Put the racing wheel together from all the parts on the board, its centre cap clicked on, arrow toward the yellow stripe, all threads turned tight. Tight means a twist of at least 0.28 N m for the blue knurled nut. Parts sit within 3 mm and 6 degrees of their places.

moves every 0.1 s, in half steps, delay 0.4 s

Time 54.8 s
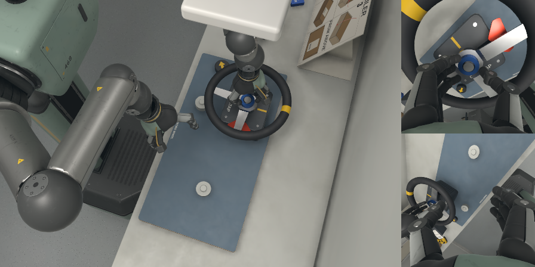C568 R473756351529596503407529476089t500446645i523553647m500553647r477553647e433660284 L525781390504600502417504444046t500531644i523477646m500467647r477478645e501670448

L498498501498392501500e505524503
L499498502499392502500
L499498502499392502500
L498500501500394500500e501512498
L498500501500392500500
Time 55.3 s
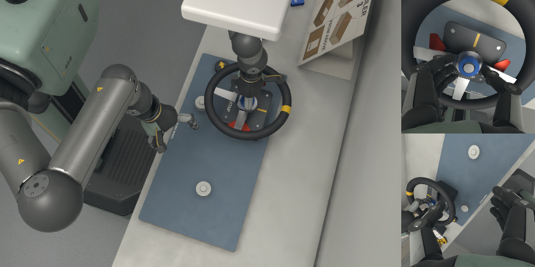C568 R473756351529596503407529476089t500446645i523553647m500553647r477553647e433660284 L525782389501600504503504400051t500535645i523467646m500466647r477468647e503678450

L498496501498390501500e501504502
L499498502498390501500e500500508
L498498501498392501500e500502508
L499500502499392502500e501506504
L499498502499390502500
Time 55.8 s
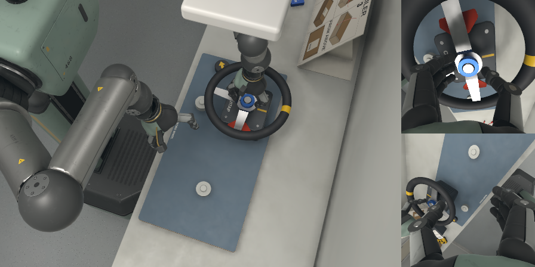C568 R473756351529596503407529476089t500446645i523553647m500553647r477553647e433660284 L525782389497600502586504450051t500535645i523467646m500466647r477467647e504682452

L498498501498392501500e500504508
L497500503501392502500
L498496501499390502500e501512510
L498498501498390501500e500500508
L498498501500392500500
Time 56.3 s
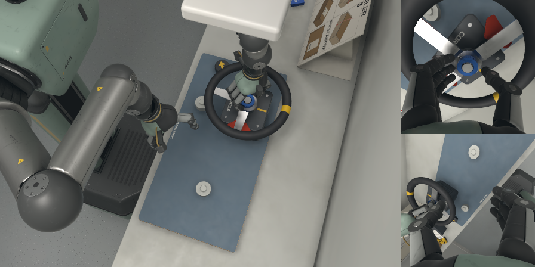C568 R473756351530596503407529476089t500446645i523553647m500553647r477553647e433660284 L525781389497600498588504547051t500535645i523467646m500466647r477467647e504683456

L496498501498392501500e500500500
L496500501499390502500e500500500
L498496501499392502500e500502494
L498500501498392501500e501502487
L498504501500396500500
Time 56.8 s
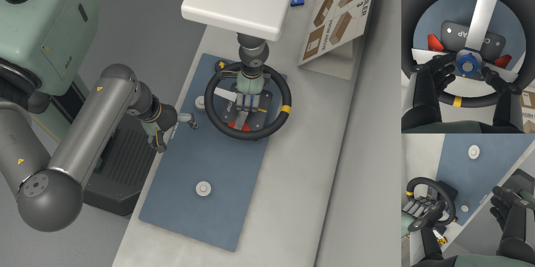C568 R473756351529596503407529476089t500446645i523553647m500553647r477553647e433660284 L525781389500600496506504600051t500535645i523467646m500466647r477467647e504684458

L496506501498414501500e502516491
L496510501498438501500
L498506501500466500500
hold
R498500501 L498502499500498500500
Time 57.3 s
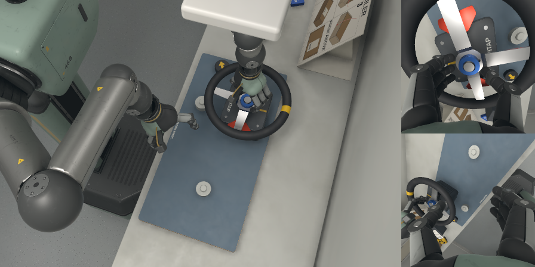C568 R473756351529596503407529476089t500446645i523553647m500553647r477553647e433660284 L525782389504600498418504558051t500535645i523467646m500466647r477467647e504685458

hold
L498504499t500499500i500501500m500502499r500502500
L496508499t500500501i500505500m500506499r500505500
L493510498i500508500m500509500r500509500
L495512497i500510500m500511500r500511500
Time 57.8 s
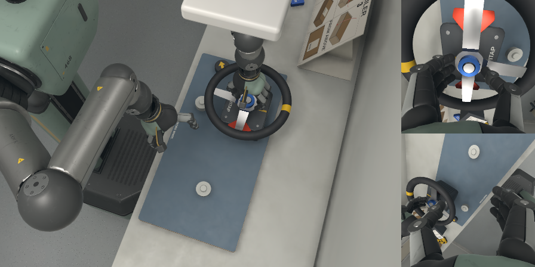C568 R473756351529596503407529476089t500446645i523553647m500553647r477553647e433660284 L525783390504600499405504531050t500534645i523467646m500466647r477467647e504687457

L496512499499504498500i500511500m500511500r500510500
L496512499499524498500t500495499i500500499m500502499r500500499
L494508502499548498500t500495499i500497500
L495506504499576498500t500491499i500500499m500506498r500501499e499486502
L497504505499600498500m500508499
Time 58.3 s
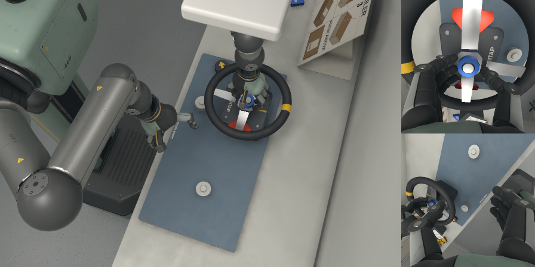C568 R473756352530596503407529476089t500446645i523553647m500553647r477553647e433660284 L525783390503600499405504531043t500533644i523474646m500473647r477475647e504687457

L499504504501610498500t500492499i500504499m500510498
L494504500502612499500i500511498m500509498r500503500e497476490
L486504495502616501500t500490498i500517497m500507498
L490504501503620497500i500514497
L497504505501622498500t500489498i500518497m500507499r500502500e496478478
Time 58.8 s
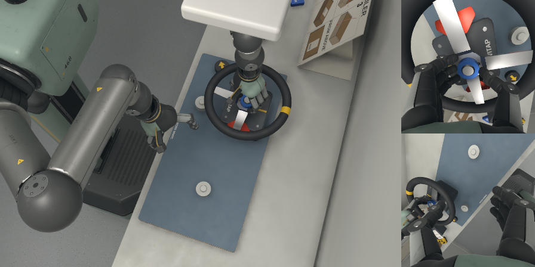C568 R473757351529596503407529476089t500446645i523553647m500553647r477553647e433661284 L525784389503600497433505574040t500530644i523471647m500472647r477479646e504684458

L502506506501622498500t500488497i500516497r500502499
L502506506501622498500
L502506506501622498500t500486497m500509498r500502499
L501506504503624495500t500484496m500510497e496488472
L501506502501624496500e499500480
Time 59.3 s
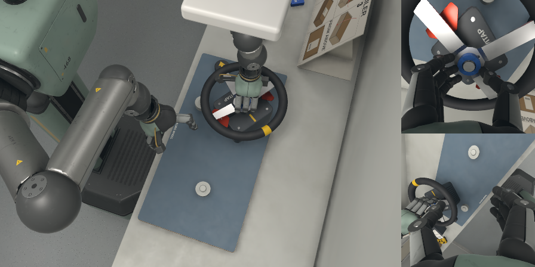C568 R472756351530595503408529476089t500446645i523553647m500553647r477553647e433660284 L524784389498600495525505597038t500529645i523467647m500474647r477482646e503678455

L499506504501622498500t500485496i500518497m500511497r500501500e499502482
L498510517503620497500t500488496i500522496m500508498r500502500e500504485
L504508528505620495500t500492497i500524495m500504499r500503499e499500490
L510512535503618495500t500495498m500503499e499500490
L518516535500612494500r500502499e501506496
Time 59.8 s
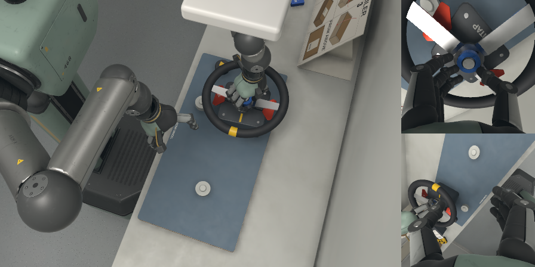C568 R473757351529596503407529476089t500446645i523553647m500553647r477553647e433661284 L525784387496600498595505529028t500523643i523463648m500477646r477484645e502674450

L525520530500572492500t500497499i500529496e503510503
L520512513498530494500t500494498i500526496m500505499r500505499
Lt500494498r500505499
L522500506t500494498i500526495m500509498r500505499
hold
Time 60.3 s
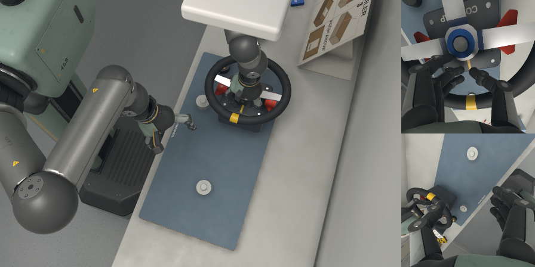C568 R471756351530595503408530476089t500446645i523553647m500553647r477553647e434660285 L522783388495600504576506435007t500511639i523465647m500486644r477487644e501674446

Lt500497499i500525495m500509498r500500501
L503502503500500500500t500498500
hold
Lt500498499m500507498
Lt500495498i500526494m500509498r500503499
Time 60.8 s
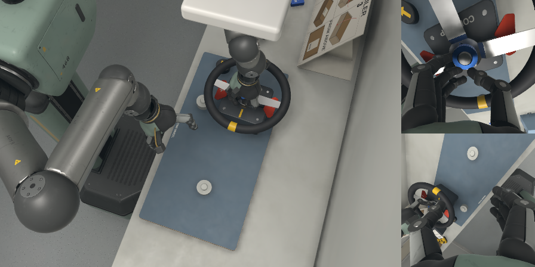C568 R472756351530595503408529476089t500446645i523553647m500553647r477553647e433661284 L522784389496600504568506427007t500507639i523466648m500482645r477492642e502675446

hold
Li500522495
L511498501t500500501i500519496m500503499r500497501
L511496501t500514504i500510497m500491500r500485503
L509492502t500525505i500500498m500487501r500476504
